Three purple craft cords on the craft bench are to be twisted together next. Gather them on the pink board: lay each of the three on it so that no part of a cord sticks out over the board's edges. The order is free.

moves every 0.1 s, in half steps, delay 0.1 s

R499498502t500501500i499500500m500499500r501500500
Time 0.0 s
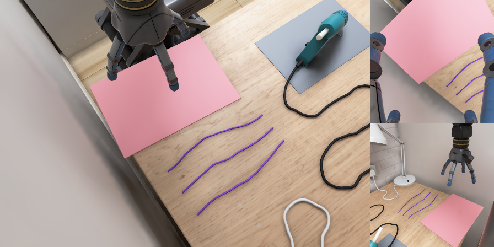C571 R483604315500600500558500418126t500427623i572500623m500572623r428500623e469538381

R502500501498502501500t500512500i488500500m500488500r512500500
R507504498496504501500
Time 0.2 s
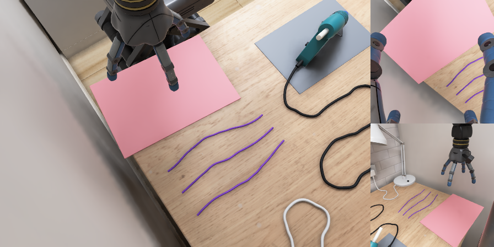C571 R483604315500600500557500418126t500430624i570500624m500570624r430500624e469538381

R512508493495508503500t500511499i489500499m500489499r511500499
R516514488492512506500t500507499i490500499m500490499r510500499
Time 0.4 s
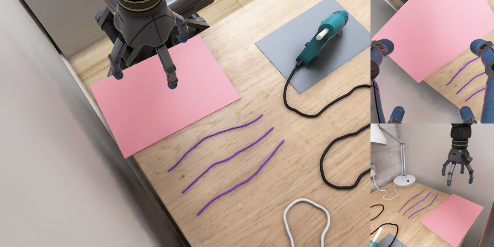C571 R484605314499600498555499416108t500439623i561500624m500561624r439500624e470538380

R519518484490514508500t500506500i489500500m500489500r511500500
R521520485488514507500t500505500i488500500m500488500r512500500
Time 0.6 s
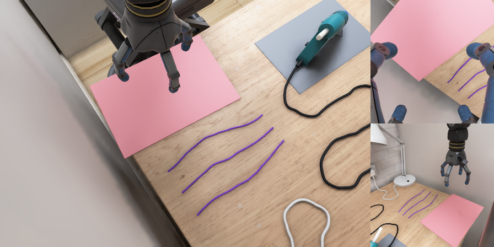C571 R486607312495600495550498414098t500443623i555500623m500555623r445500623e471539379

R521520483485516508500t500505500i488500500m500488500r512500500
R521520483487516509500t500507500i488500500m500488500r512500500
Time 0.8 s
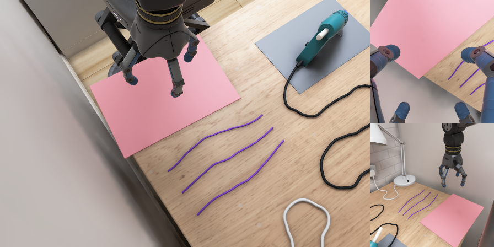C571 R488610309492599490545495411088t500446623i548500623m500548623r452500623e473540378

R521522483488516507500t500508500i488500500m500488500r512500500
R521522483488516507500t500509500i488500500m500488500r512500500
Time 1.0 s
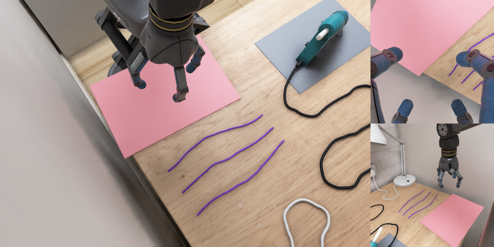C571 R491612307488598486540492409077t500451623i541500623m500541623r459500623e475541377

R521524485488516507500t500509500i488500500m500488500r512500500
R521522483486516507500t500509500i488500500m500488500r512500500
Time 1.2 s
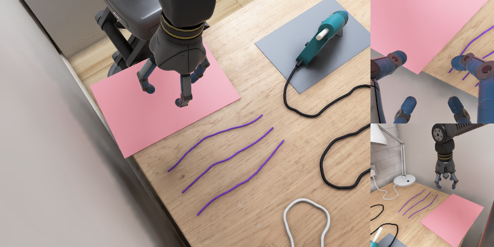C571 R493615305484597483534489407065t500456623i535500623m500535623r465500623e477542375

R521524483485516508500t500512500i488500500m500488500r512500500
R519524484487516509500t500512500i495500500m500495500r505500500
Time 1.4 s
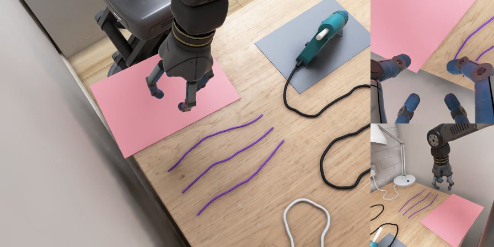C571 R495618303480596479529485405053t500462623i528500623m500528623r472500623e479543373

R519524484488516507500t500512500i494500500m500494500r506500500
R519524484488516507500t500509500i499500500m500499500r501500500
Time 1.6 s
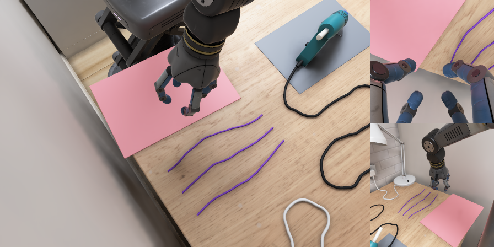C571 R497621301475594476523482404042t500470623i525500623m500525623r475500623e482545371

R518526486488516507500t500508498i485500495m500485495r515500495
R518526486487516509500t500505500i498500500m500498500r502500500
